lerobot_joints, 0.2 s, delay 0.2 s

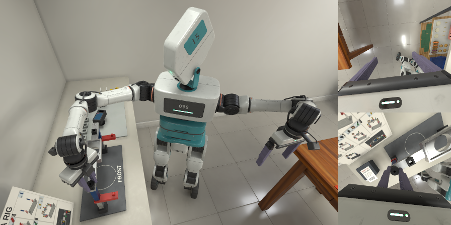R joints 106 41 -93 67 -82 102 -50, 556 -312 274, -1 -1 -100, -98 22 1, 29. L joints 168 79 -135 111 -66 115 -119, 316 415 348, 0 0 -100, 48 -88 0, 128. Torso joints 397. Base. Camera 837 39 989, -73 -12 -67, -19 98 4
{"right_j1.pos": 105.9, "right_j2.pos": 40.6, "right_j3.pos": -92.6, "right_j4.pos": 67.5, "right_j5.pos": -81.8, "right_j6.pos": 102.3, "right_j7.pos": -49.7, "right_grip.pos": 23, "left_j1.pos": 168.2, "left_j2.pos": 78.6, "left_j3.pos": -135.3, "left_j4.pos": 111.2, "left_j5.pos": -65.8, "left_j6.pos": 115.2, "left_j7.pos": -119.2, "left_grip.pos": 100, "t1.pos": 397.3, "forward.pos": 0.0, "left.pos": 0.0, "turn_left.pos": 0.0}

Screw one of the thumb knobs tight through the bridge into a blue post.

{"right_j1.pos": 107.5, "right_j2.pos": 40.6, "right_j3.pos": -95.6, "right_j4.pos": 67.1, "right_j5.pos": -79.7, "right_j6.pos": 101.1, "right_j7.pos": 2.9, "right_grip.pos": 18, "left_j1.pos": 168.2, "left_j2.pos": 78.7, "left_j3.pos": -135.3, "left_j4.pos": 111.2, "left_j5.pos": -65.9, "left_j6.pos": 115.1, "left_j7.pos": -119.2, "left_grip.pos": 100, "t1.pos": 397.7, "forward.pos": 0.0, "left.pos": 0.0, "turn_left.pos": 0.0}
